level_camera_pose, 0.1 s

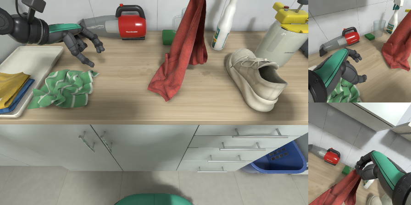R 111 125 441, -24 84 48, 0 -50 87, 0, tips 16 45 122, 24 54 124, 6 55 124, -10 43 56, -22 42 51. L -188 282 402, 50 86 -2, -18 8 -98, 54, tips 15 -12 124, 24 -82 125, 7 -81 125, -10 -40 66, -22 -39 59. Base. Head 0 46. Camera 1293, 0 80 60, 100 0 0
R528531360476584548500450587000t500500500i500500500m500500500r500500500l500500500 L453571350550586498482508402054t500500500i500500500m500500500r500500500l500500500 B500500500 E500500

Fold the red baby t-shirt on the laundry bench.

R527531362477585548500451587001t501513494i498493497m499493496l501499501 L453570350550586498481508402054
